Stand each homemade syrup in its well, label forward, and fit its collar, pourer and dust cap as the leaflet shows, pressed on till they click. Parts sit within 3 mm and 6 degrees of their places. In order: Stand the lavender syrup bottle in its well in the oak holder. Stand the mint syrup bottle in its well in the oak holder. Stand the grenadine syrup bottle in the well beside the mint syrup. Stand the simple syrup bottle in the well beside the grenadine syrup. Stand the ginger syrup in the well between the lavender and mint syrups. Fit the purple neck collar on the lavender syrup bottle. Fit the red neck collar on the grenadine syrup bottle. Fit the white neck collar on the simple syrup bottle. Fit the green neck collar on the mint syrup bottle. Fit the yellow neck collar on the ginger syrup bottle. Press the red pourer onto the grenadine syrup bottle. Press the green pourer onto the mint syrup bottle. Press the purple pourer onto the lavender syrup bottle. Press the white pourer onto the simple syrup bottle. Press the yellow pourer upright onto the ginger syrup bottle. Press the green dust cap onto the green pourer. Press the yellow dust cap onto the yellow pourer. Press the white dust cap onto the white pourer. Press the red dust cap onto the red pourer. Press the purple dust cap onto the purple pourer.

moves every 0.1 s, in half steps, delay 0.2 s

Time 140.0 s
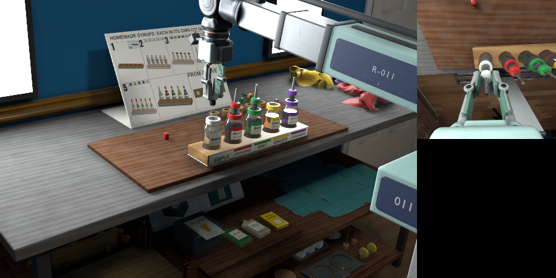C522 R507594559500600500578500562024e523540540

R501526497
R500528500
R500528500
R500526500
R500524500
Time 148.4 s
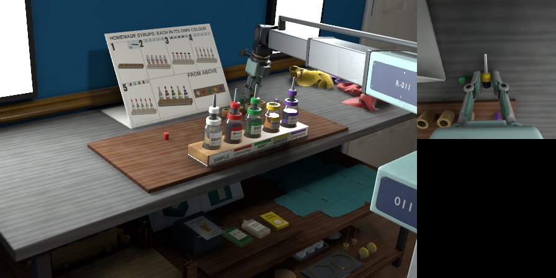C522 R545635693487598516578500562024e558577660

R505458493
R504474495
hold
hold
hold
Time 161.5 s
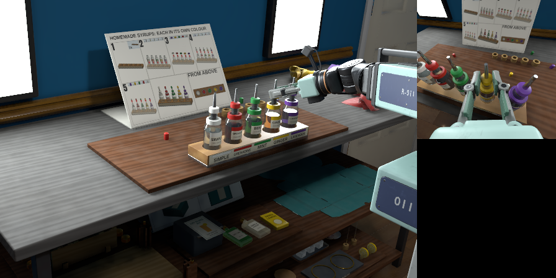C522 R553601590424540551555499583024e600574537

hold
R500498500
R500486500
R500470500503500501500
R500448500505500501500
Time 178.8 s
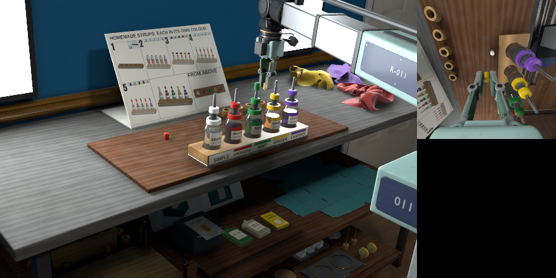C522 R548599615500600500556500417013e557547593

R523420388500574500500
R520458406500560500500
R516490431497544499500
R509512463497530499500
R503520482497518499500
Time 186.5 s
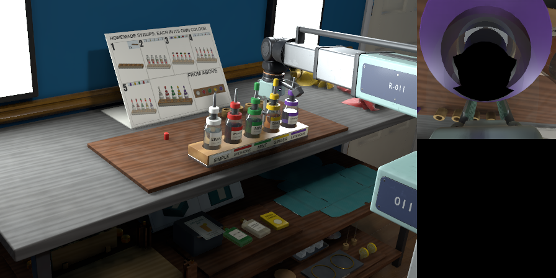C522 R552632615500600500434500425013e561573592

R490458487
hold
R495490496
hold
hold
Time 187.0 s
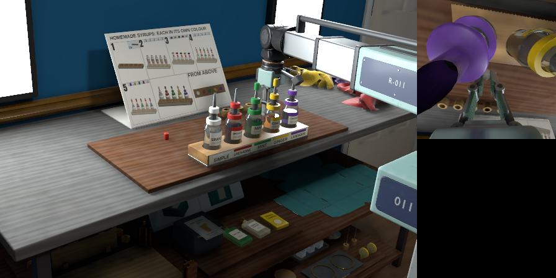C522 R551623613500600500434500425013e559565590

hold
R500486500500498500500
R499466498
R497432495500494500500
R491400489500492500500
R481376474500490500500
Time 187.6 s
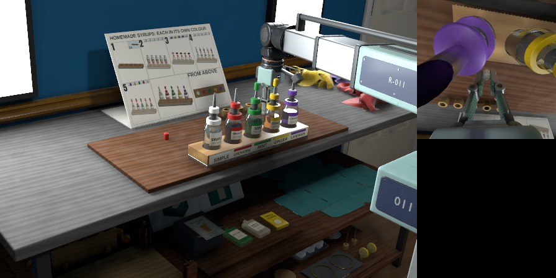C522 R550620612500600500434500424013e559561589

R470364460500490500500
R454368439500488500500
R442380423500488500500
R429404405500488500500
R418426390500488500500
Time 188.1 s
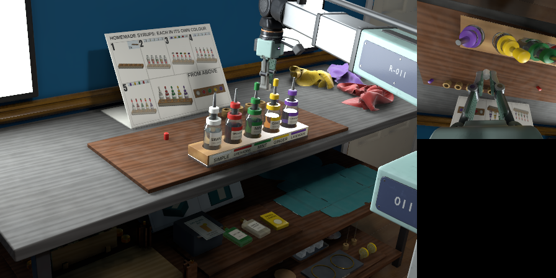C522 R546598607500600500439500421013e556543584

R411450381498488501500
R405468375498488501500
R404486373498488501500
R404498373500488500500
R411508381500490500500
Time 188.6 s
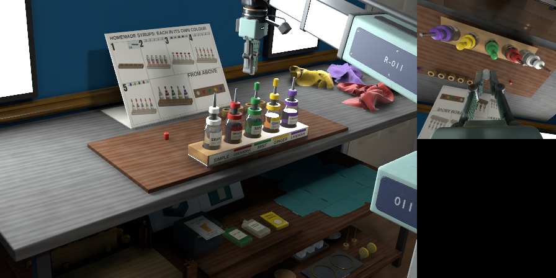C522 R530583585500600500446500416013e542530564

R418512393498490501500
R435512415
R453510437498494501500
R470506460
R481504474
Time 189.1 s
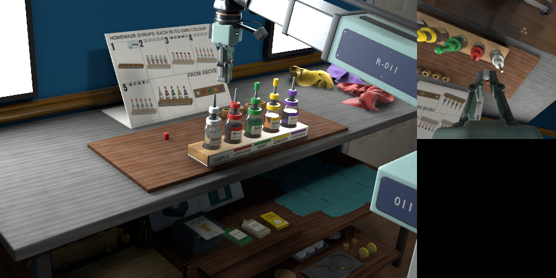C522 R512584562500600500453500412013e528531543

hold
R494500494
hold
R499500498
hold
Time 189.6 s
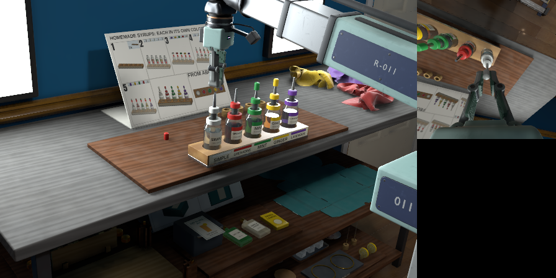C522 R508584557500600500454500411013e525532539

hold
R494508501
R489516504
R489522504
R493524504
R497524502
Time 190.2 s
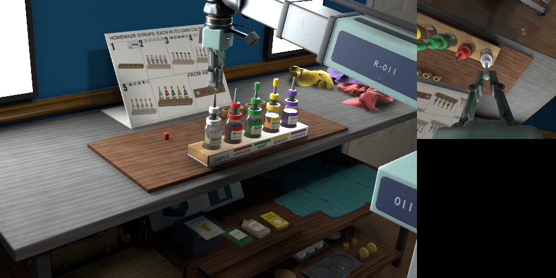C522 R507585557500600500454500411013e524533539

R498526501
R500524500
R500522500
R500520500
R500518500
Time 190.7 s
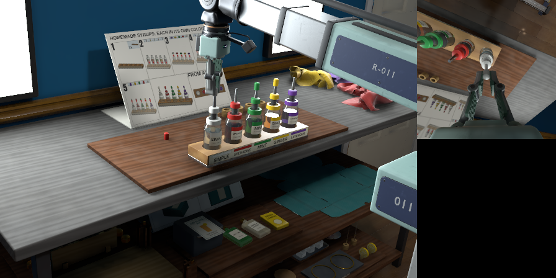C522 R506591557500600500454500411013e523537539

R500516500
hold
R498508501
R498502501
R498498501
R500494500
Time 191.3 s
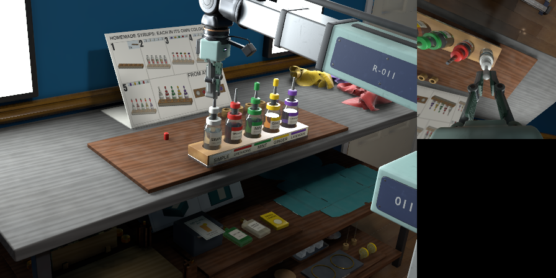C522 R506592557500600500454500411013e523538539

R500494500
hold
hold
hold
R500500500
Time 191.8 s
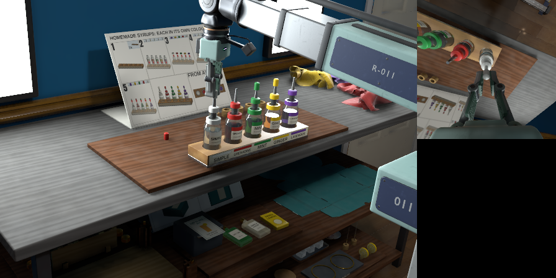C522 R506591557500600500454500411013e523538539

R500504500500500500517
hold
hold
hold
R500498500
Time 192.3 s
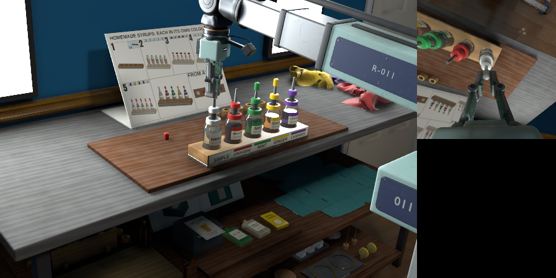C522 R506592557500600500454500411017e523538539

R500484500
R497468502
R486454512
R471454526
R451488547
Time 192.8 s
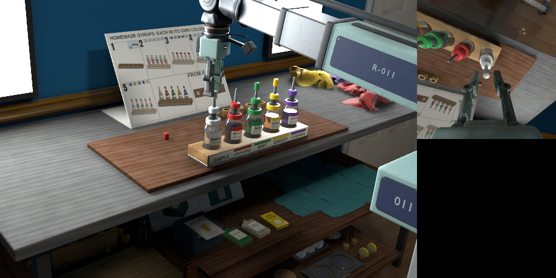C522 R506590557500600500454500411031e523536539

R432534562500498500500
R422580573
R417610576
R418624575
R420630574500498500500
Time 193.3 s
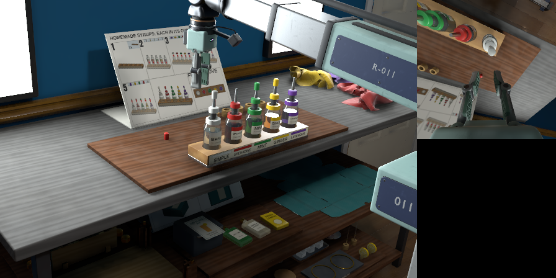C522 R496590566500600500455500411031e513536548

R424628569
R432620562
R447600549
R464576534
R480552518
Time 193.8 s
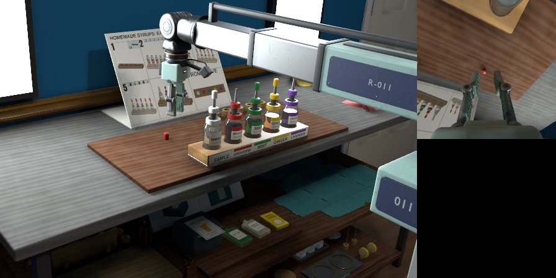C522 R480616581501600499455500410031e497558563

R490532510
R496518505
hold
hold
hold
